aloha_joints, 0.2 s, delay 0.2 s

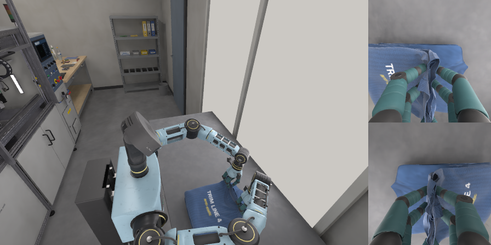R joints 89 14 -99 62 101 -88 -133, 529 -70 957, -18 0 -98, -98 -1 18, 3, tips 19 -5 131, 19 15 131, -19 12 132, -19 -8 132. L joints 96 17 -110 66 -69 82 46, 526 92 957, -18 0 -98, 98 0 -18, 4, tips 19 9 131, 19 -11 132, -19 -10 133, -19 9 132. Torso joints 739. Base. Camera 118 -456 1810, 19 81 -56, 97 -23 1
[1.676, 0.293, -1.925, 1.160, -1.213, 1.437, 0.799, 0.03, 0.019, 0.009, 0.131, 0.019, -0.011, 0.132, -0.019, -0.010, 0.133, -0.019, 0.009, 0.132, 1.559, 0.243, -1.731, 1.091, 1.764, -1.540, -2.319, 0.03, 0.019, -0.005, 0.131, 0.019, 0.015, 0.131, -0.019, 0.012, 0.132, -0.019, -0.008, 0.132, 0.739, 0.000, 0.000, 0.000]

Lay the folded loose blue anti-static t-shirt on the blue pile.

[1.605, 0.228, -1.934, 1.019, -1.220, 1.427, 0.729, 0.00, 0.018, -0.009, 0.123, 0.019, 0.015, 0.118, -0.019, 0.018, 0.118, -0.019, -0.018, 0.117, 1.499, 0.177, -1.737, 0.945, 1.746, -1.519, -2.393, 0.00, 0.019, 0.010, 0.123, 0.019, -0.008, 0.120, -0.019, -0.016, 0.118, -0.019, 0.016, 0.118, 0.739, 0.000, 0.000, 0.000]
